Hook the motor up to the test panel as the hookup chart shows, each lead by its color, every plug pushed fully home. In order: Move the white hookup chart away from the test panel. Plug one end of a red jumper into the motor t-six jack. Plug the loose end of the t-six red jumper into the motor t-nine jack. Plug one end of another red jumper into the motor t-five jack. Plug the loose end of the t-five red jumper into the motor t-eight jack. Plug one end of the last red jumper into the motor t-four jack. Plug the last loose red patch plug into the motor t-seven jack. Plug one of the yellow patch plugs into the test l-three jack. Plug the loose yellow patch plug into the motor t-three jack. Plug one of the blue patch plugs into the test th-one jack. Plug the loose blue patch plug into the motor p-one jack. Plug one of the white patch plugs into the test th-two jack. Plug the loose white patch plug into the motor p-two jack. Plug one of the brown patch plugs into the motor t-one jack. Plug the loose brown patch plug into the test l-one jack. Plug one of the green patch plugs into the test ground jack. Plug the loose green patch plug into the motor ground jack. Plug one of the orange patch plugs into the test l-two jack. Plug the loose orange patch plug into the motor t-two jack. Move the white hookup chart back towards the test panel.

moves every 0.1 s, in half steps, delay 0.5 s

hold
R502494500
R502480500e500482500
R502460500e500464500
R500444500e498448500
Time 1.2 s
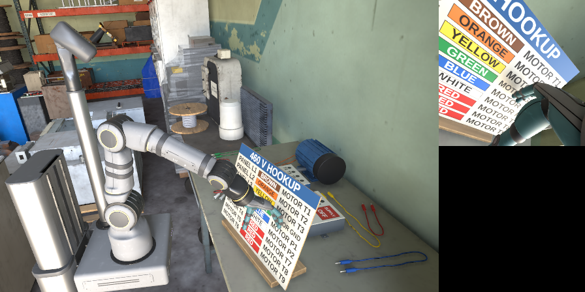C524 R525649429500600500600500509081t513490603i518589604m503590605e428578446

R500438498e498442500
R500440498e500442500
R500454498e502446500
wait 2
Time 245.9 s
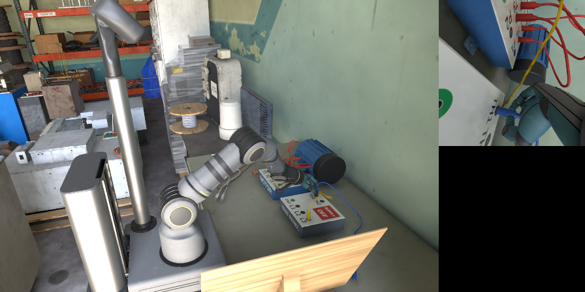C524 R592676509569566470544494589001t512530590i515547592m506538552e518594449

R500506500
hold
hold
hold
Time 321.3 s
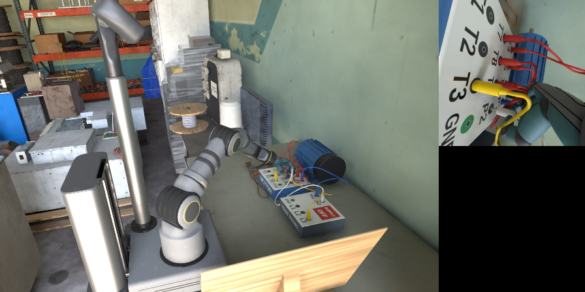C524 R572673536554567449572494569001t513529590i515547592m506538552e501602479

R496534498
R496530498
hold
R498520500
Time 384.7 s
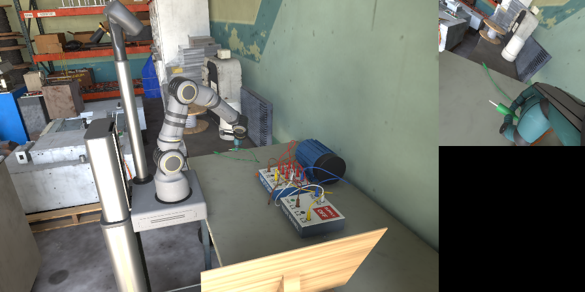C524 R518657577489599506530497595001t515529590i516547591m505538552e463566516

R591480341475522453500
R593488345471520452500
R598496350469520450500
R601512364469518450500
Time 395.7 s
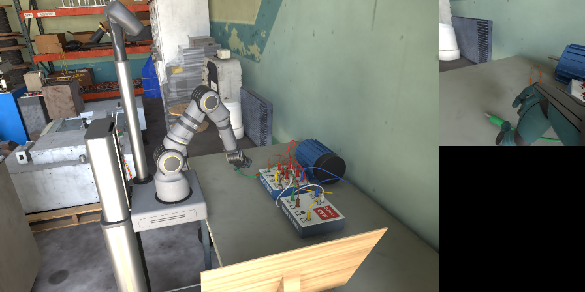C524 R520686586472582550587500550018t514518591i514560591m505537562e486579525

R497534512500506500500
R495542512
R497538510500504500500
R496532506
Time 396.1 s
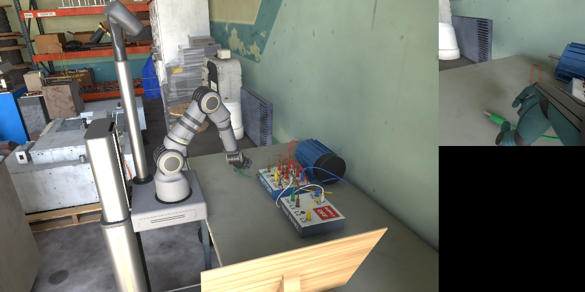C524 R520687586472582550587500550018t514518591i514560591m505537562e486579526

R498520504
hold
R500504500
hold
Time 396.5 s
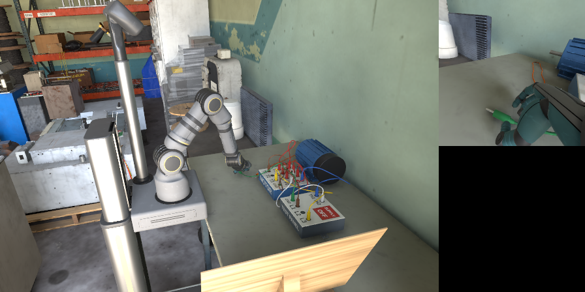C524 R519692588473582551588500548018t514518591i514561591m505537562e489583529

hold
Rt500505501i500496501
Rt500505500
Ri500496500
Ri501495500
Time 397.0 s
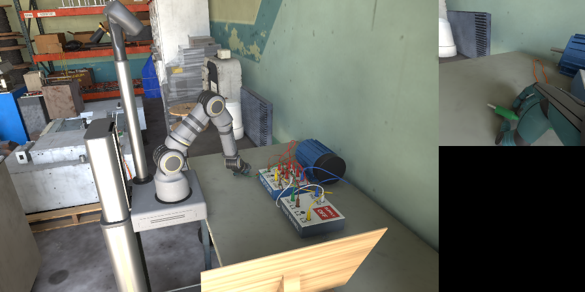C524 R519695588473582551588500547018t514518590i514560591m505537562e490585530

hold
Rt499502501i500496501
Rt499502501i500496501
Rt499503500i500496500
Rt500504500i501495500
Ri501495500
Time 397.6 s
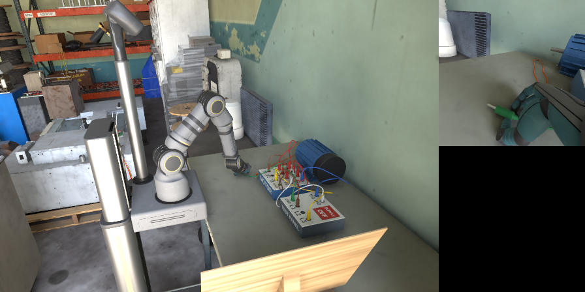C524 R519695588473582551588500547011t515522590i515555591m505537562e490585530

Rt499504500i500495500
Rt499499500i499500500
Rt499502498i500497498
Rt500506497i501494496m500500497
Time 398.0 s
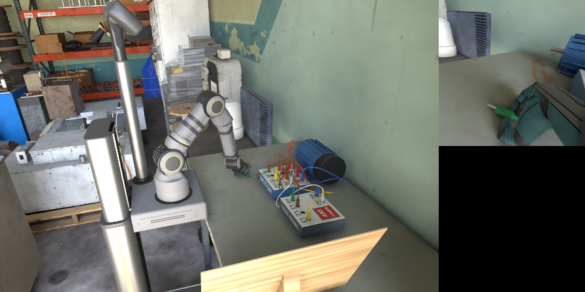C524 R519695588473582551588500547007t515524590i515551592m505537562e490585530

Rt500508497i501492496
Rt500509497i501492496
Rm500500497
Rt500509497
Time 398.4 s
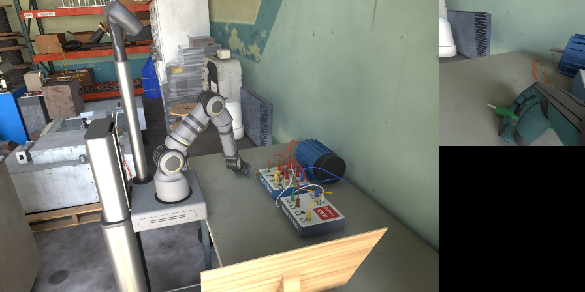C524 R519695588473582551588500547004t515526590i515548592m505537562e490585530

Ri501492496m500500497
Rm500500497
hold
hold
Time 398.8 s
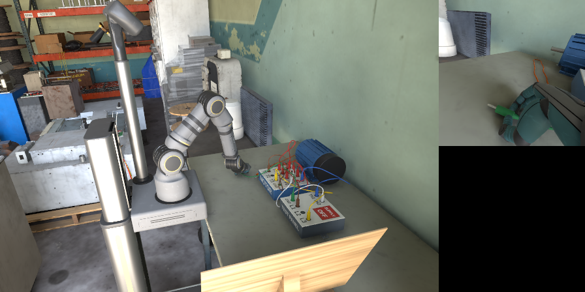C524 R519695588473582551588500547002t515527590i516547591m506537557e490585530

R500492500t501514493i503487492m500500498
R500482500t502521487i504481486
R502460498498496500500i505481486
R504438496496492498500t502519490i504483489m500501499
R507418490488480493500t502514493i503487492m500501498
R513404485479466485500t501512495i502489494e439440451
R521394479471452476500t502514493i503487492m500500499e431442452
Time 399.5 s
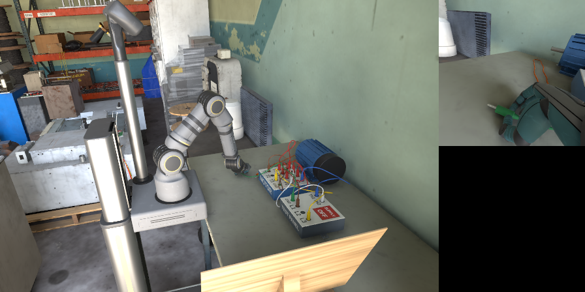C524 R519695588473582551588500547002t515527590i516546591m506537554e490584530

R526390472466442466500t502516491i503485490
R530390466464436460500t502518489i503483487m500500501
R532394460463432456500t503520488i504482486
R533406454465430452500t503522486i504480484
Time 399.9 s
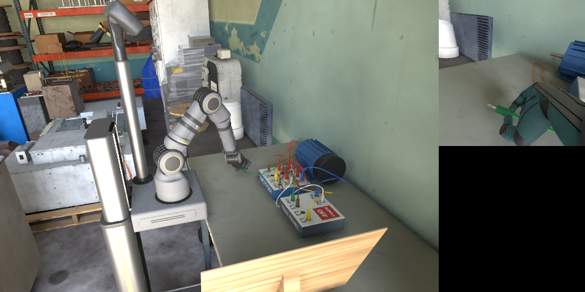C524 R519686588472584547586500552002t515528590i516546591m506538552e484577525

R537420444469430450500
R544442433475430447500
R550460423481430447500
R557478415487428445500t503520487i504481485
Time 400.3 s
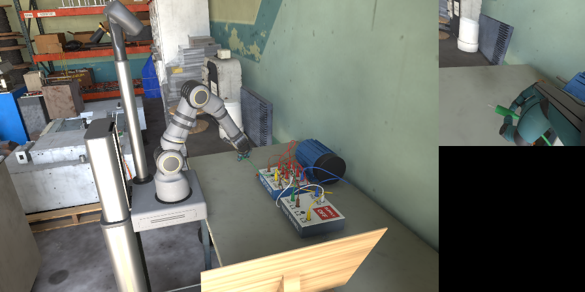C524 R522670584476594524567497575002t515528590i516546591m506538552e473570519

R561490408493428444500t502516491i503484489m500500499
R563496404499430442500t502512494i502488493
R565500400503430444500t502510495i502490494
R566502398509430443500
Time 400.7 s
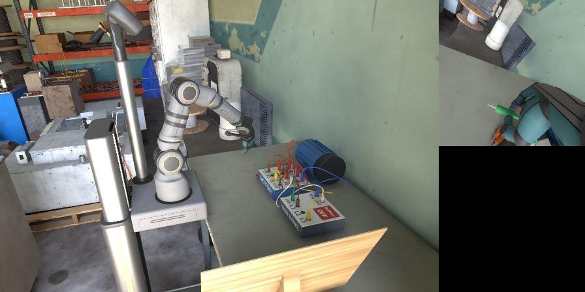C524 R529658575497600504535497594002t515528590i516546591m506538553e467567517

R566502398515430443500m500500501
R566502398521430445500t501512494i502489493
R566502400525432447500t502514493i503487491
R563506410527436452500t502516491i503485489
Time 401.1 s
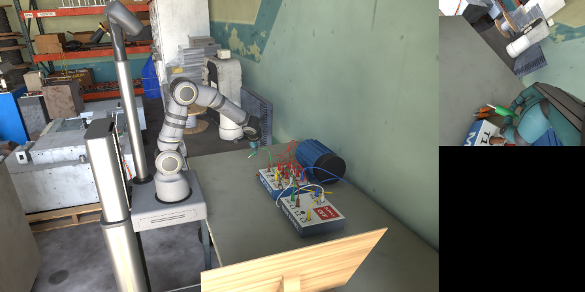C524 R538656561525597505497496600002t515528590i516546592m506538552e469568513

R558512423526444460500t502518489i503483487
R547526447522456471500t503520488i504482486
R538542468517470479500t503522486i504480484
R525554489i505480484
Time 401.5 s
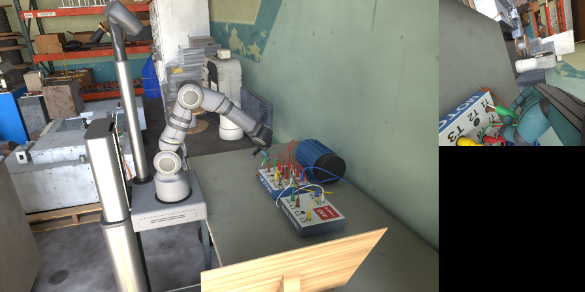C524 R549656547546585524461495592002t515528590i516546592m506538552e478571508

R518560497t503519489i504483487
R510554501t501516492i503485491m500500499
R504542502t501511495i502489494
R502526502
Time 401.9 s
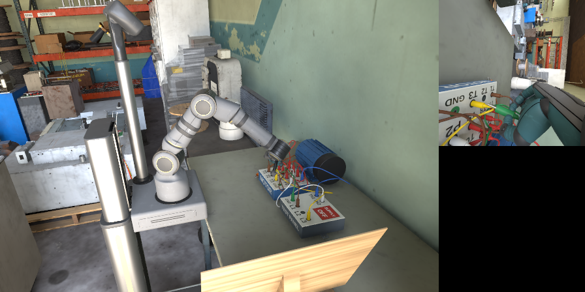C524 R557657537552572547437495577002t515528590i516546591m506538553e487578503

Rt501512494
hold
hold
hold
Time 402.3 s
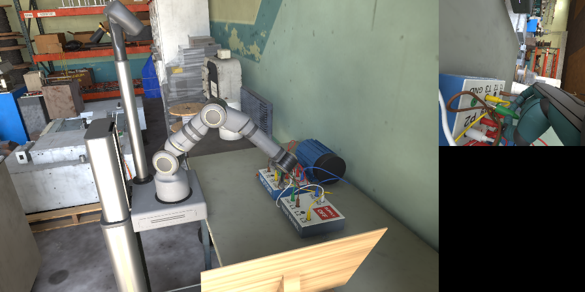C524 R560666536551567554431495572002t515528590i516546592m506538552e495586500

hold
R498506504
R498510508
R498512508
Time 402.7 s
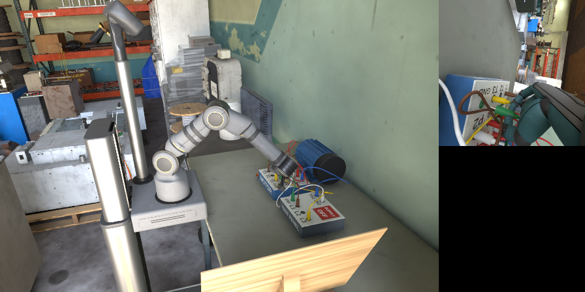C524 R560668536552567554431495572002t514528590i517546592m506538552e496586500

hold
hold
hold
hold
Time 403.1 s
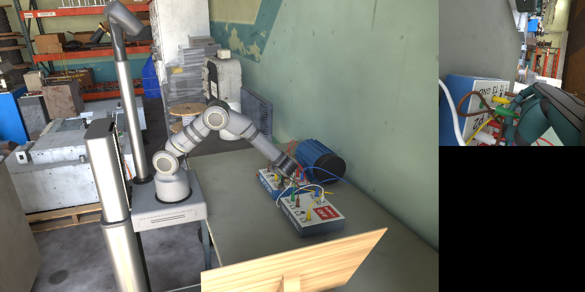C524 R560669537552567554431495572002t514528590i517546592m506538552e496586500

hold
hold
hold
R500502498
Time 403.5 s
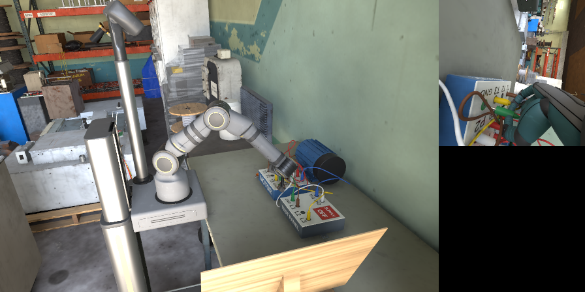C524 R560670538552567554431495572002t514528590i517546592m506538552e497587500

R500504498
R500508500
R500508500
R500508500
R498508496
R498510492
